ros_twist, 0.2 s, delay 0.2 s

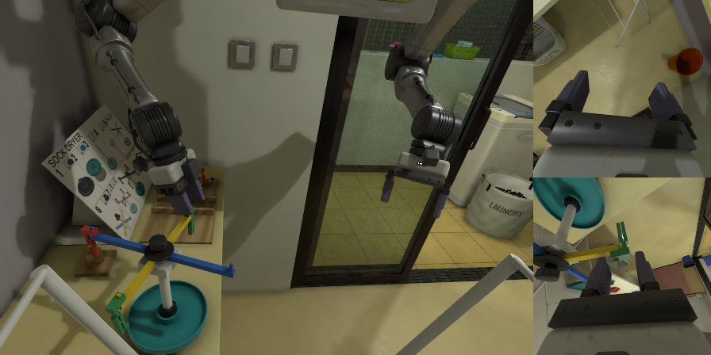R 293 -265 247, 3 33 -94, -100 8 -1, 40. L 196 198 274, 48 -12 -87, -42 -90 -11, 94. Base. Camera 777 -31 645, -84 -13 -53, -20 98 8

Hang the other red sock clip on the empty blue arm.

right_twist: {linear: {x: -0.164, y: -0.060, z: -0.007}, angular: {x: 0.00, y: -0.01, z: 0.10}}
right_gripper: {position: 0.043}
left_twist: {linear: {x: 0.000, y: 0.000, z: 0.000}, angular: {x: 0.00, y: 0.00, z: 0.00}}
left_gripper: {position: 0.094}
cmd_vel: {linear: {x: 0.000, y: 0.000}, angular: {z: 0.00}}
